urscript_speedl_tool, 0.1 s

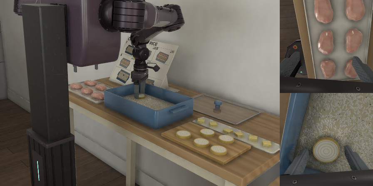R 12 513 1538, 0 100 0, -36 0 -93, 74. L -278 421 1668, 1 100 0, 84 -1 55, 110. Base. Camera 560, 1 31 95, 100 -2 0

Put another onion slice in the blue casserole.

speedl(in_tool([0.058, 0.065, -0.157, 0.00, 0.00, 0.00]), a=5) # right
rq_move(83) # right
speedl(in_tool([0.000, 0.000, 0.000, 0.00, 0.00, 0.00]), a=5) # left
rq_move(0) # left
set_base([0.000, 0.000, 0.00])
